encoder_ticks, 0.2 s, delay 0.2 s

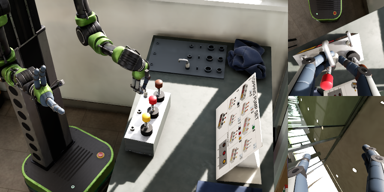R joints 21 -18 142 3 -30 -2, 491 -375 630, 68 -24 69, -65 24 72, 126, tips 0 -75 146, 12 74 147, -12 74 147. L joints -22 8 99 -43 -112 -91, 488 135 210, 0 1 -100, 13 99 1, 8, tips 0 13 145, 12 -13 147, -12 -13 146. Torso joints 793. Base. Camera 1275 -983 1551, -40 58 -71, 84 55 -3
2290,1847,3660,2078,1706,2021,126,0,-75,146,12,74,147,-12,74,147,1801,2136,3179,1562,774,1017,8,0,13,145,12,-13,147,-12,-13,146,793,0,0,2048

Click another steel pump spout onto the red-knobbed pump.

2290,1846,3661,2079,1707,2020,126,0,-75,146,12,74,147,-12,74,147,1743,2186,3033,1591,803,1138,0,0,0,139,12,-3,143,-12,-4,142,793,0,0,2048
